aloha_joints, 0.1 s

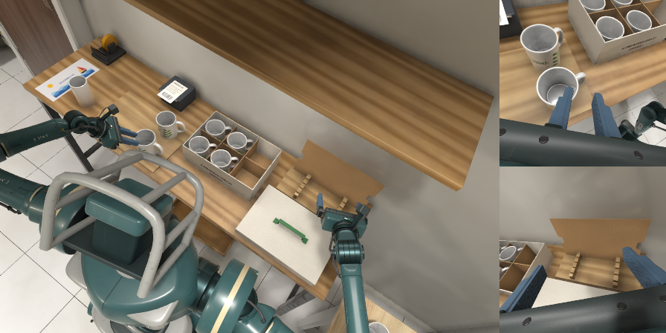R joints 78 103 -71 128 -102 34 21, 455 -376 298, 85 22 -47, 25 -97 0, 110. L joints 63 103 -74 123 -68 38 -33, 396 353 168, 51 -46 -73, -66 -75 0, 28. Torso joints 383. Base. Camera -58 -225 1149, 49 14 -86, 45 -89 11
[1.091, 1.791, -1.300, 2.146, -1.195, 0.662, -0.582, 0.26, 1.354, 1.801, -1.241, 2.243, -1.776, 0.587, 0.365, 1.00, 0.383, 0.000, 0.000, 0.000]

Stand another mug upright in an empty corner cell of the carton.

[1.142, 1.813, -1.360, 2.110, -1.113, 0.691, -0.708, 0.26, 1.354, 1.801, -1.240, 2.242, -1.776, 0.588, 0.365, 1.00, 0.383, 0.000, 0.000, 0.000]
